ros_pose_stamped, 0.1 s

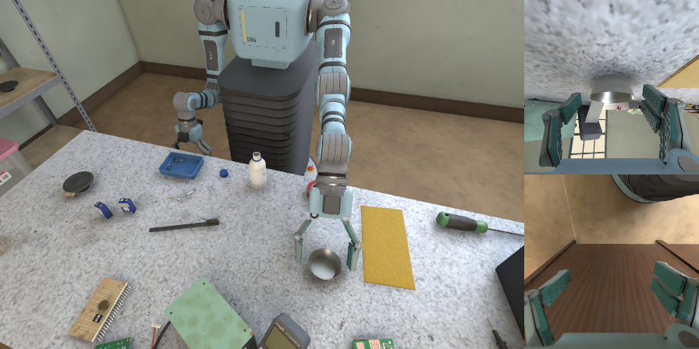R 362 -213 607, 20 0 -98, 0 100 0, 120. L 719 338 793, 73 13 -67, -18 98 0, 94. Camera 1006 326 1334, -64 -25 -72, -33 94 -4
right_pose: {position: {x: 0.3624, y: -0.2125, z: 0.6066}, orientation: {x: 0.001, y: 0.995, z: 0.000, w: 0.101}}
right_gripper: {position: 0.1200}
left_pose: {position: {x: 0.7192, y: 0.3384, z: 0.7928}, orientation: {x: -0.083, y: 0.910, z: 0.035, w: 0.405}}
left_gripper: {position: 0.0944}

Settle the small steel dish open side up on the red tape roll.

right_pose: {position: {x: 0.3623, y: -0.2125, z: 0.6062}, orientation: {x: 0.001, y: 0.995, z: 0.001, w: 0.100}}
left_pose: {position: {x: 0.7219, y: 0.3373, z: 0.7896}, orientation: {x: -0.083, y: 0.909, z: 0.035, w: 0.406}}
